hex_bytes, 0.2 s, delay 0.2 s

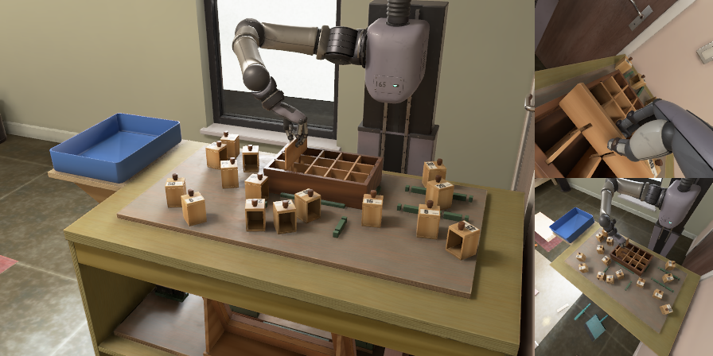R 59 584 1334, 3 100 -5, 94 -4 -34, 1, tips 13 31 105, 20 45 106, 6 44 106, -9 35 48. Base. Camera 721, -1 46 89, 100 3 0

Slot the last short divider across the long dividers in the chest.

7F180781C7FF82A803FFF800800800800800800800800800800800800800800800
